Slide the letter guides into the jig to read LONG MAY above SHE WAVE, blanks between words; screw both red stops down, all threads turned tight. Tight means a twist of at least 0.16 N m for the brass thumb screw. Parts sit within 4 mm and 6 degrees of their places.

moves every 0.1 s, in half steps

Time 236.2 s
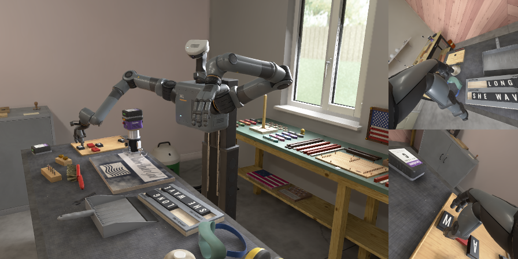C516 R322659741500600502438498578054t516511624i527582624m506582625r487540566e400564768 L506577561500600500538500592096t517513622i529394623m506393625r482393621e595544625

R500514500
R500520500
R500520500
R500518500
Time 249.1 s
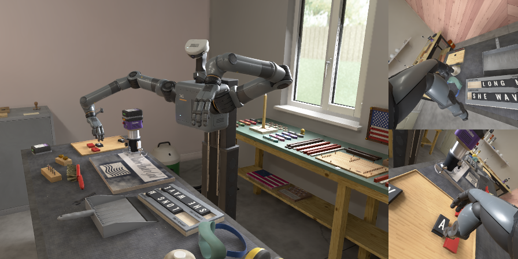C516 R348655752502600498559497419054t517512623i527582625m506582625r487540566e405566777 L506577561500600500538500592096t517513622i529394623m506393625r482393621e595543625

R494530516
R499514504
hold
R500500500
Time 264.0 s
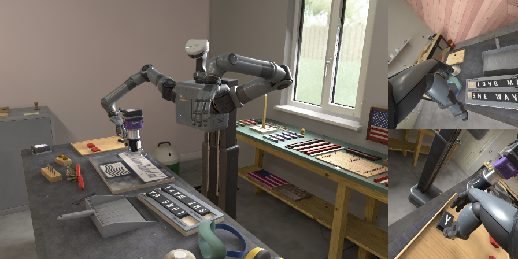C516 R378659779502600499572498431055t517511623i527582625m506582625r487540566e424557792 L506577561500600500538500592096t517513622i529394623m506393625r482393621e595544625

R500506500
R500514500
R500520500
R500520500
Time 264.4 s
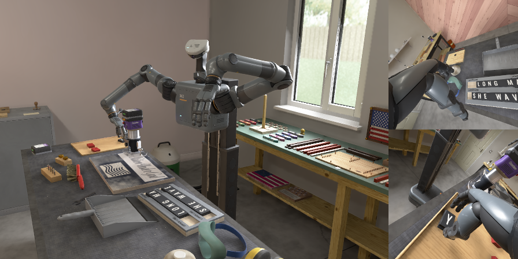C516 R378662779502600499572498431055t517511623i527582625m506582625r487540566e422557791 L506577561500600500538500592096t517513622i529394623m506393625r482393621e595544625

R500518500
R500514500
R500508500
hold
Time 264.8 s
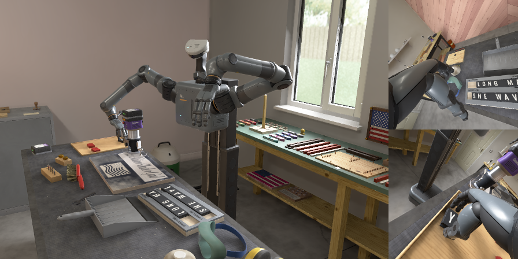C516 R378665779502600499572497431055t517511623i527582625m506582625r487540566e420558790 L506577561500600500538500592096t517513622i529394623m506393625r482393621e595544625

hold
Rt500503500i500497500m500497500
Rt500509500i500495500m500495500
Rt500505500i500495500m500495500
Rt500504500i500495500m500495500
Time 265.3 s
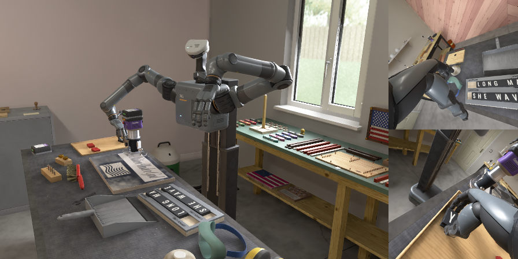C516 R378665779502600499572498431045t516516623i526578625m506578625r487540566e420558790 L506577561500600500538500592096t517513622i529394623m506393625r482393621e595544625

Rt500499500i500499500m500499500
Rt501505500i500499500m500498499r500500499
Rt501511499i500497500m500497499r500500497
Rt501514498i500495499m500495498
Ri500494499r500500497
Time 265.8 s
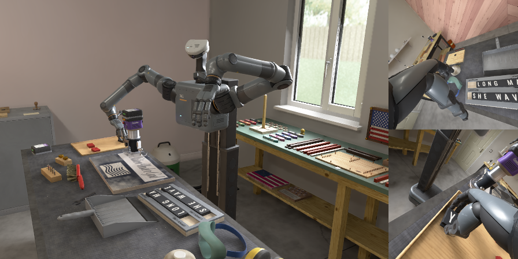C516 R378665779502600499572498431043t517518623i526577625m506577624r487540564e420558790 L506577561500600500538500592096t517513622i529394623m506393625r482393621e595544625

R501490498t501513498i499492499m500492499r500500497
R501474498r500500497
R498444496500502500500r500500497
R494420487500504500500m500493498r500500497e554492531
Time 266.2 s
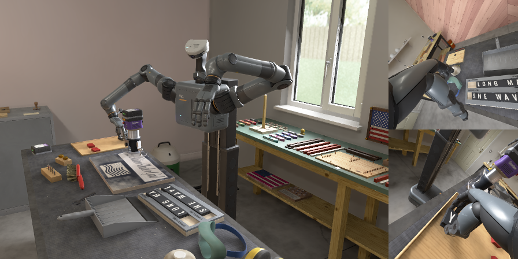C516 R378659779502600499572498431042t517518623i526576625m506576625r487540560e424556793 L506577561500600500538500592096t517513622i529394623m506393625r482393621e595544625

R484420466500512500500
R472438438500522500500
R457464409500530500500r500501499
R449484392500536500500
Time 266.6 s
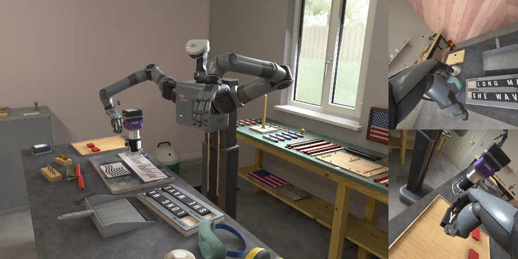C516 R372645767501600499561499421042t517517623i526576625m506576625r487540558e429556795 L506577561500600500538500592096t517513622i529394623m506393625r482393621e595544624

R448496384500538500500
R452500381500536500500i500493499r500501499
R455502379502534501500
R461500378501534503500
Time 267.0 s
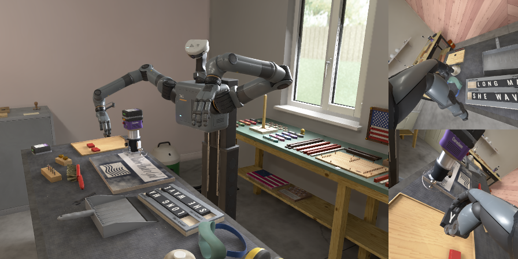C516 R363645745502600500541499409042t517517623i526576625m506576625r487541557e421556790 L506577561500600500538500592096t517513622i529394623m506393625r482393621e595544625

R465498376499530502500r500501499
R472496376499526502500
R480494371501524503500
R489494372501520503500
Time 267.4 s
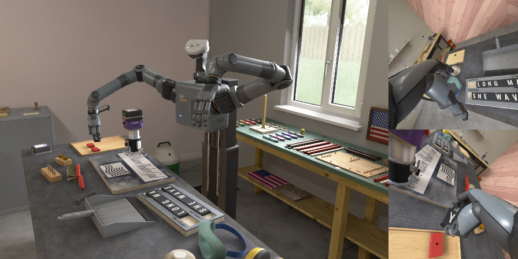C516 R356644715501600501518501402042t517517623i526576625m506576625r486543556e412556782 L506577561500600500538500592096t517513622i529394623m506393625r482393621e595544625

R502494371501516503500
R510494372501512503500e461496447
R520494372500508500500e462492441
R531494374500506500500e464492438
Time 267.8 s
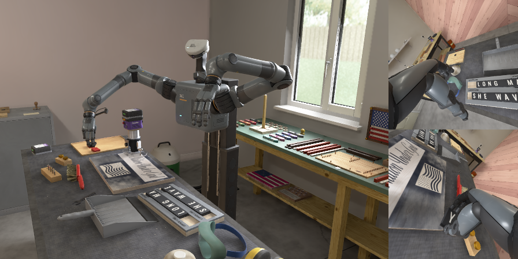C516 R357643691500600502510502400042t517517623i526576625m506576625r486543556e404556771 L506577561500600500538500592096t517513622i529394623m506393625r482393621e595544625

R542498379502504501500e469492438
R551498383501504503500e473490436
R559500386e476486431
R566500390500504500500e480482425
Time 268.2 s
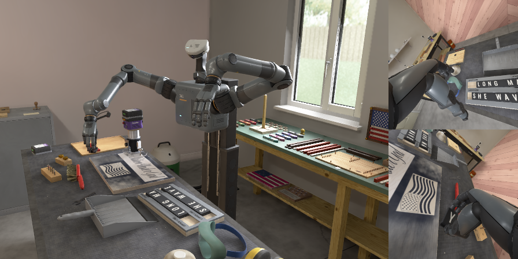C516 R368642662500600503506503400042t517517623i526576625m506576625r486543556e398553757 L506577561500600500538500592096t517513622i529394623m506393625r482393621e595544625

R572502392500506500500e485478418
R574504396502508501500e491474412
R579504399502510501500e498472405
R583504401500512500500e504478407
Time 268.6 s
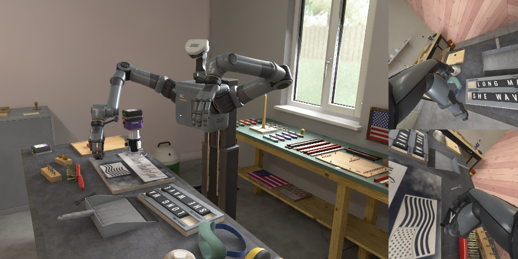C516 R384643640501600504501504400042t517518623i526576625m506576625r486543556e396548738 L506577561500600500538500592096t517513622i529394623m506393625r482393621e595543625

R586504406500514500500e502498417
R590506408500518500500e498520427
R590506411499524502500e498532427
R592506412497530501500e504536421
